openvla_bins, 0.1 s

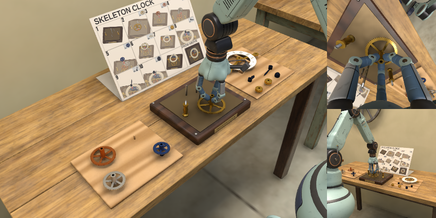R 154 -39 1057, 1 75 66, -53 57 -63, 8, tips 0 -13 146, 11 6 146, -10 5 146. Base. Camera 758, -3 -75 -66

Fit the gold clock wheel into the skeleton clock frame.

128 129 129 128 128 128 0 128 128 128 128 128 128 128 128 128 128 128 128
